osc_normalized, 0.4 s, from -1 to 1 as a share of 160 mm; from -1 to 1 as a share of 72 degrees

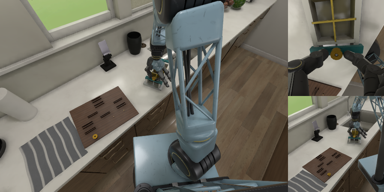R 609 55 1016, -1 1 -100, -63 -78 0, 34, tips 0 -29 176, 30 125 157, 0 28 178, -30 125 157. Camera 11 196 1676, 55 -6 -83, -11 -99 0

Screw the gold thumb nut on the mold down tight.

[0.001, -0.002, 0.000, 0.000, 0.000, -0.014, 0.64, 0.000, 0.034, 0.000, 0.000, 0.000, 0.000, 0.000, -0.032, 0.000, 0.000, 0.000, 0.000]
